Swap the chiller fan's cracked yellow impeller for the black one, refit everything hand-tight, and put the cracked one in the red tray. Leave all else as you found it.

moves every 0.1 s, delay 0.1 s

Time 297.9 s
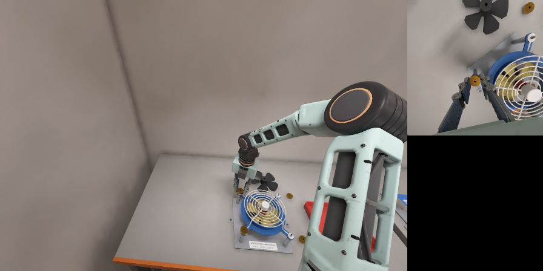C536 R545664371500600500589500455029e572535312

hold
R500500500500513500500
R500501500500537500500
R500500499500554499500
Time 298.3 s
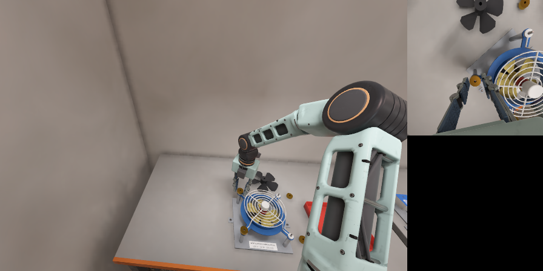C536 R545664371500600500581500442035e571535312

R500500500500559499500
R500500500500560500500
R500500500501560500500
R500499500500559499500
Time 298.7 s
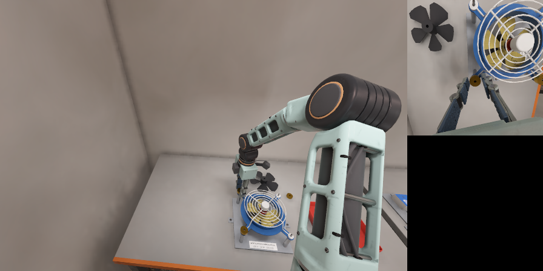C536 R545664371500600500506500400035e562531312

R500499500500560499500
R500500500500560500500
R500500499500560500500
R500500500500559499500
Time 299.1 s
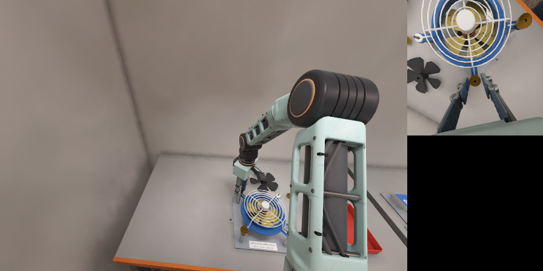C536 R545664371500600500426500433035e553529312

R500500501500559499500
R500500501500559500500
R500500500500560500500
R500500500500560499500
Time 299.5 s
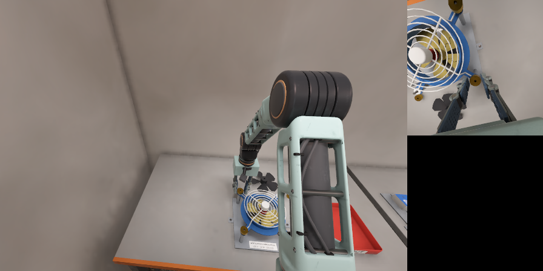C536 R545664371500600500401500516035e544529313

R499500500500560499500
R500500500501559499500
R500500499501560499500
R500500499500559500500
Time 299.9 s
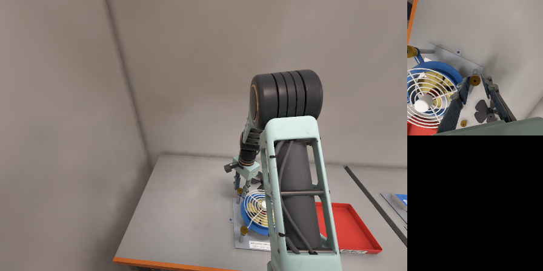C536 R545664371500600500451500587035e535529313

R500500500500559500500
R500500501500560500500
R499500500500560499500
R500500500500559499500
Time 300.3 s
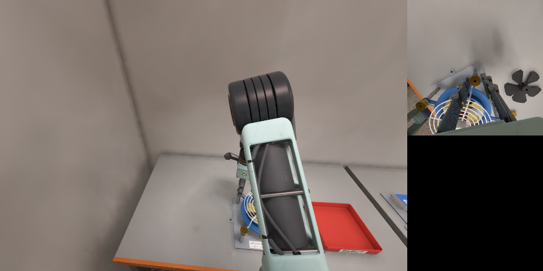C536 R545664371500600500538500593035e526531314

R500501500500560499500
R500500500500559499500
R500500499500559500500
R500500500501559500500
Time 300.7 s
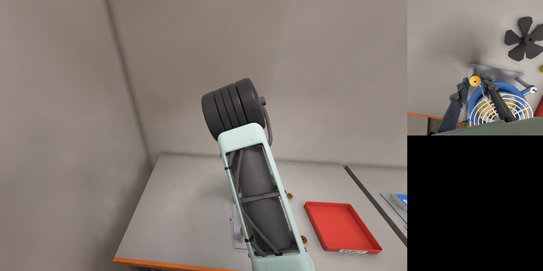C536 R545664371500600500596500528035e516534314

R501500500500559499500
R500500500500547499485e477514501
R500500500500523499500
R500500500500505500500
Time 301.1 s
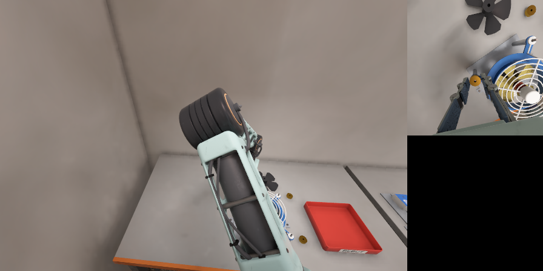C536 R545664371500600500590500456029e507539314

R500500500
hold
R500500500500500500492
R500500500500486500500
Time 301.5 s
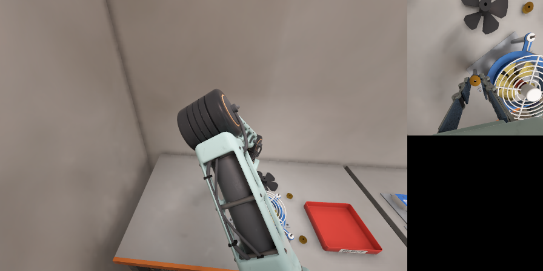C536 R545664371500600500589500455027e506540314

R500500500500463500500
R500500500500447500500
R500500500500441500500
R500500500500440501500
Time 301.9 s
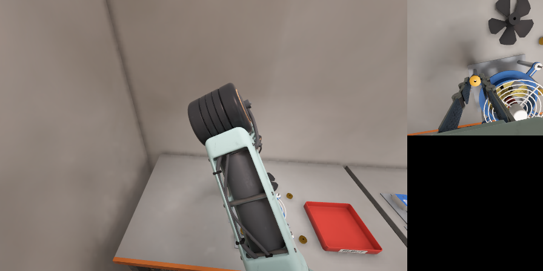C536 R545664371500600500599500511027e511537314

R500500500499440501500
R500500500499439501500
R500500500499440501500
R500500500499441501500
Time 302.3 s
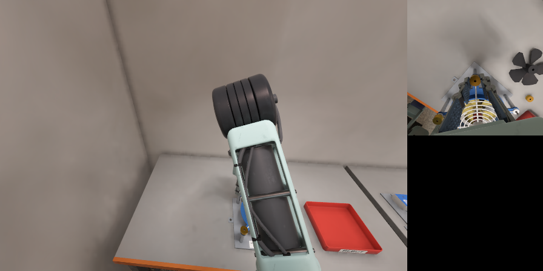C536 R545664371501600500552499585027e520532314

R500500500499441501500
R500500500499441501500
R500500500499440501500
R500500500499440501500
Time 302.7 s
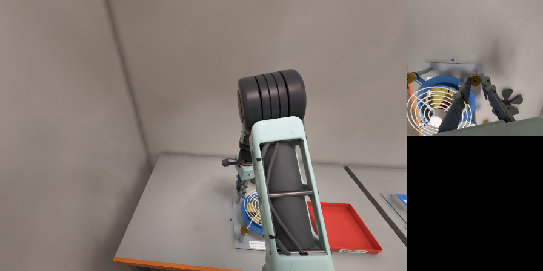C536 R545664371500600501467499594027e529529313

R500501500499441500500
R500501500499440500500
R500501500499440500500
R500501500499441500500
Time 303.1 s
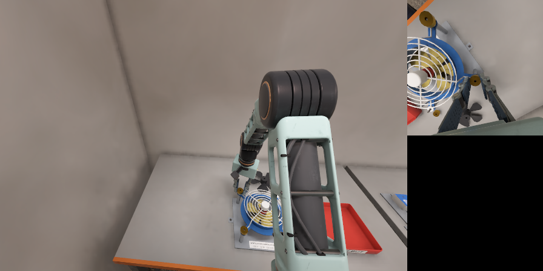C536 R545664371500600501405500532027e539528313

R500501500499441500500
R500501500499441500500
R500501500499440500500
R500501500499441500500
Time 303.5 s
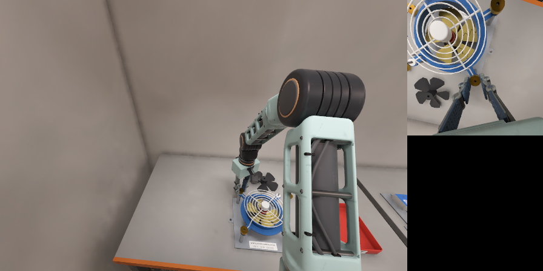C536 R545664371500600500415500447027e548528312

R500501500499440500500
R500501500500441500500
R500501500499440500500
R500501500499441500500
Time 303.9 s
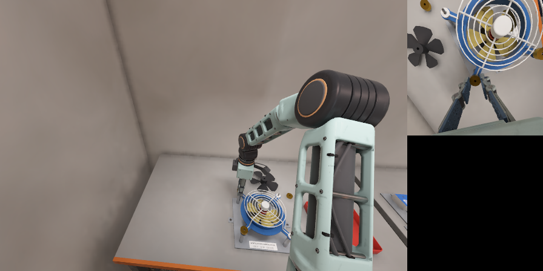C536 R545664371500600500489500401027e557529312

R500501500499440501500
R500501500499440501500
R500501500499440501500
R500501500500454500500
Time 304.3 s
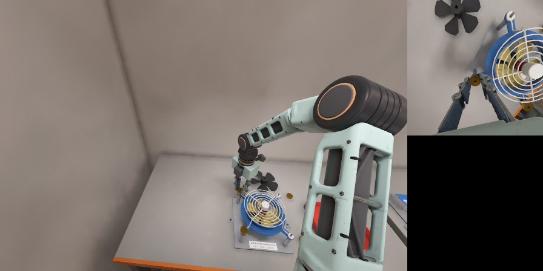C536 R545664371500600500571500430027e566532312

R500501500500479500500
hold
R500501500500500500500
hold
R500501500500500500510
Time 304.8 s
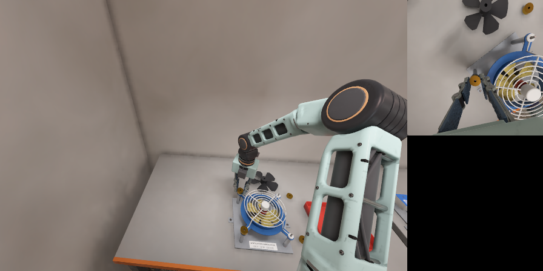C536 R545664371500600500589500455027e570534312

R500501500500500500508
hold
hold
R500500500500514500500
